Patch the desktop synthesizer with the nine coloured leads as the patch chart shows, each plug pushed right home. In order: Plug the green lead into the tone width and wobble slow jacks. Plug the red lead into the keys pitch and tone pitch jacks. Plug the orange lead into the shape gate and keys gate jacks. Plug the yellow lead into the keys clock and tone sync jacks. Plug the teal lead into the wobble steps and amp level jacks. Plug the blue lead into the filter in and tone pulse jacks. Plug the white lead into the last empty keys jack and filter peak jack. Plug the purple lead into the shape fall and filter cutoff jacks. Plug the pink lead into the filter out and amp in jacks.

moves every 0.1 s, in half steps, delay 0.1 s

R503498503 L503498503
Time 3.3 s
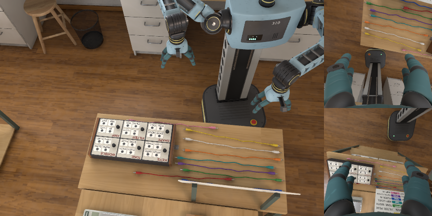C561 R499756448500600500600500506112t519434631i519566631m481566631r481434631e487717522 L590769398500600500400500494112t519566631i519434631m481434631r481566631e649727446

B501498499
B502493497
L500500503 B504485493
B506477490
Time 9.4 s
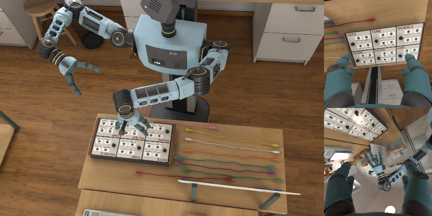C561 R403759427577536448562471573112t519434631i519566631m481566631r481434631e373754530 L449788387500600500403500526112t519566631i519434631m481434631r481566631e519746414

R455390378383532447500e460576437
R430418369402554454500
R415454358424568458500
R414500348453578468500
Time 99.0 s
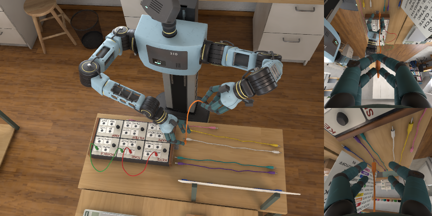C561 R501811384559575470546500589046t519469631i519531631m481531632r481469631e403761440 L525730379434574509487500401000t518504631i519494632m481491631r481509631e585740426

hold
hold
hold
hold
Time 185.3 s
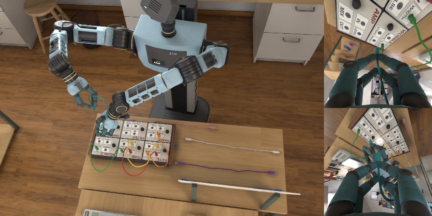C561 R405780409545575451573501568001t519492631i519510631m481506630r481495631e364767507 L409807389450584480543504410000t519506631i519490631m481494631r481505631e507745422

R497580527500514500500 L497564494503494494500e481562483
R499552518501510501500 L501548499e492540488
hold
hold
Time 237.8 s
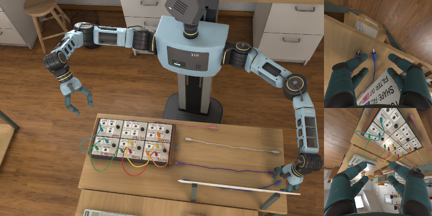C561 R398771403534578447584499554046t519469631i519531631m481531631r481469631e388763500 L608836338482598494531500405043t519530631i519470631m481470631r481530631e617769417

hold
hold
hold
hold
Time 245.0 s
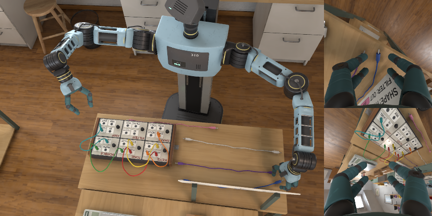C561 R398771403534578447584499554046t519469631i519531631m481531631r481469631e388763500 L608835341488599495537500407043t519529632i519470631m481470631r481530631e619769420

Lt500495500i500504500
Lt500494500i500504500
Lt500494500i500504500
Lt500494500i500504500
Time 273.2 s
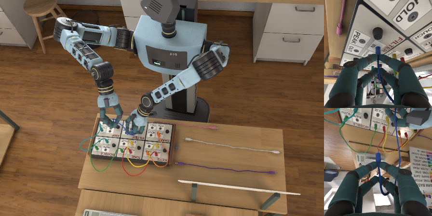C561 R431774384509576435599500513001t519492631i519510631m481506630r481494630e378736479 L440824398449581471546497411002t518509630i519491630m481495631r481507631e527731421

L503506500t501497499i500504499m500505497r500495498
L504494504t501507501i500494501m500493500r500506500e515504489
L512474508t501517501i500483502m500480501r500518501e533500487
L520450513t501520500i500480501m500476500r500522500
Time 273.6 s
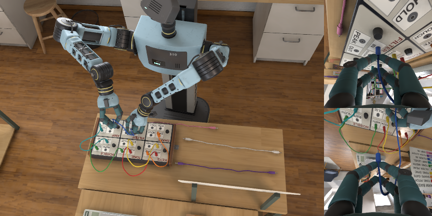C561 R430774384509576436599500513001t519492631i519510631m481506630r481494630e378736479 L440824399449581471547497412004t518510631i519490630m481494631r481508631e528731420

L535420518i500483500
R506500505 L542398525t500507500i500491500
R503518506 L541382524t500502500i500496500r500504500
R501542501501500501500 L536372520m500498500
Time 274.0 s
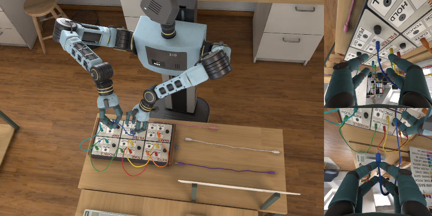C561 R431774384509576435599500513001t519492631i519510631m481506630r481494630e378736479 L445811401449581470547497412043t519530631i519471631m481471631r481529631e541726422

R500570500 L532370513500502500500
R500590500503500500500e492518488 L533376506501504499500
R500598503 L555402496501508496500
R502602504e488532481 L583434489502510491500
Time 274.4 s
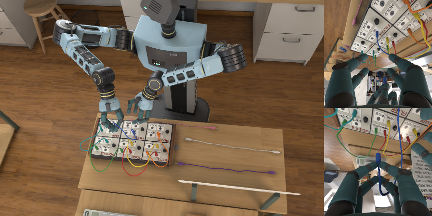C561 R430786384508577436599500513001t519492631i519510631m481506630r481494630e377739477 L451790403449581471546497411044t519530631i519470631m481470631r481530631e554724424

R502604504e485544475 L614464482502514489500
R503604503e485546472 L633484478504516487500
R503600503e485554472 L643494476504516487500
R502596504e487552472 L646500476504516484500
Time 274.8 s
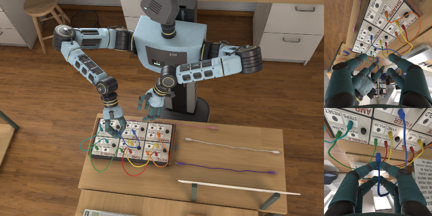C561 R430803384509577436599500513001t519492631i519510631m481506630r481494630e374746473 L469784400451584475539496408044t519530631i519470631m481470631r481530631e574731425

R502580504 L646502476504518484500
R502564504 L645506478504518484500
R502538504 L643514476504518484500
R500520503 L642524478504516484500
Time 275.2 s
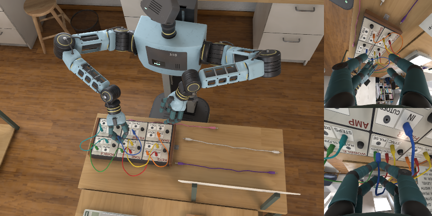C561 R430815384509577437599500514001t519492631i519510631m481506630r481494630e373752471 L489784396455587481530495405044t519530631i519470631m481470631r481530631e588740428

L640534476504516484500e571576543
L639540478504516484500
L638544479504516484500
L638548479504516484500
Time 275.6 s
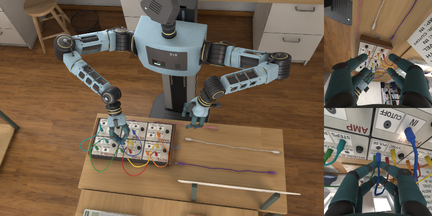C561 R430818384509577437599500514001t519492631i519510631m481506630r481494630e373753470 L515790392460591487520494402044t519530631i519470631m481470631r481530631e603758437

L636548478504516484500
L636548478504516484500
L638548479502516483500
R500498503 L638548479502516483500
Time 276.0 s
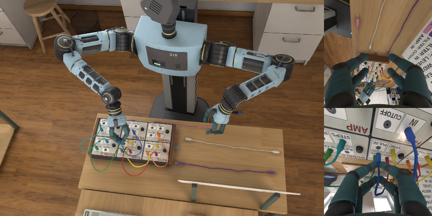C561 R430817384509577437599500514001t519492631i519510631m481506630r481494630e373753470 L535796389465593491511495401044t519530631i519470631m481470631r481530631e608768443

L638548479502516483500
L636548478504516484500
L636548478504516484500
L636548478504516484500
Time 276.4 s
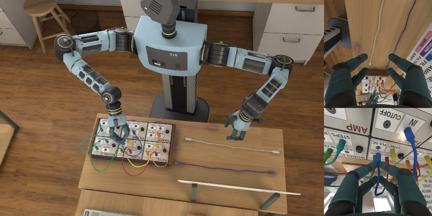C561 R431817384509577437599500514001t519492631i519510631m481506630r481494630e373753470 L557804385471596495502495400044t519530631i519470631m481470631r481530631e611777449

L638548479502516483500
L638548479502516483500
L638546479501516484500
L635548479501516484500
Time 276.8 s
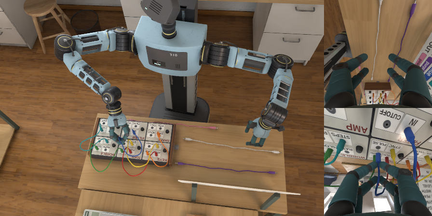C561 R431817384509577437599500513001t519492631i519510631m481506630r481494630e373753470 L580812381478598499492497400044t519530631i519470631m481470631r481530631e612780452

L625554481502514486500
L611562482501512487500
L591572486501508490500
L572578490
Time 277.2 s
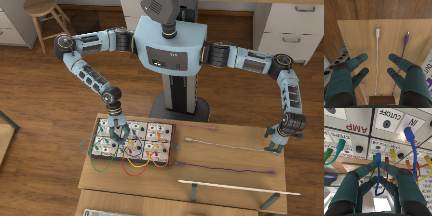C561 R431817384509577437599500513001t519492631i519510631m481506630r481494630e373753470 L601821377484599502484499401044t519530631i519470631m481470631r481530631e612780452

L552574493
L538562497
L523540499
L510520501
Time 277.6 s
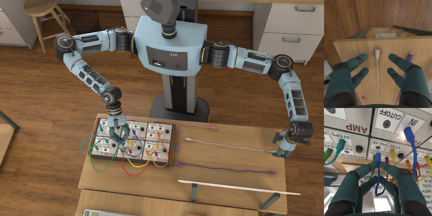C561 R431817384509577437599500513001t519492631i519510631m481506630r481494630e373753470 L611833376487599503482500402044t519530631i519470631m481470631r481530631e612779451

hold
hold
hold
hold
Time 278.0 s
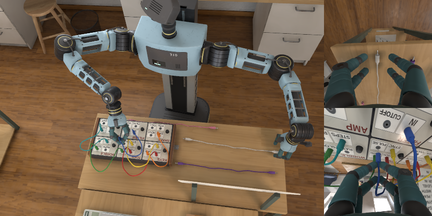C561 R431817384509577437599500513001t519492631i519510631m481506630r481494630e373753470 L612836375487599502482500402044t519530631i519470631m481470631r481530631e612779451

hold
R497500503
R494500503 L496496502
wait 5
R500502503496502499500
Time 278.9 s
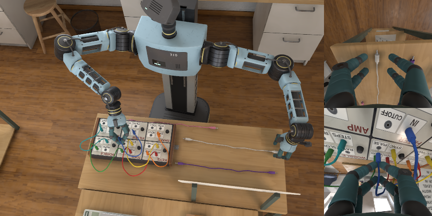C561 R430817384509577437599500513001t519492631i519510631m481506630r481494630e373753470 L612836375487599502482500402044t519530631i519470631m481470631r481530631e612779451

R502506504493500499500
R502512504
R500514503
R500510503
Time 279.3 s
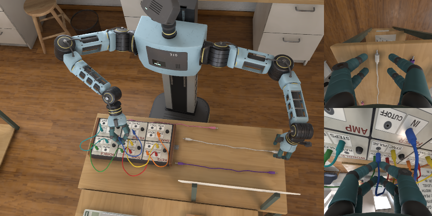C561 R430819384509575434599500513001t519492631i519510631m481506630r481494630e372754471 L612836375487599502482500402044t519530631i519470631m481470631r481530631e612779451

hold
hold
hold
Lt500495500i500504500
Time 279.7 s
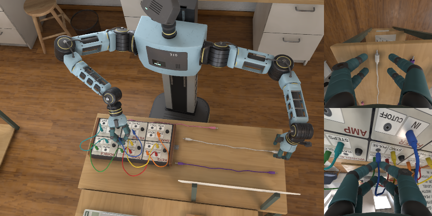C561 R431820384509575434599500513001t519492631i519510631m481506630r481494630e372755470 L612836375487599502482500402044t519530631i519470631m481470631r481530631e612779451

Lt500497502i500502501
Lt500497502i500502501
Lt500497501i500503501
Lt500494500i500504500
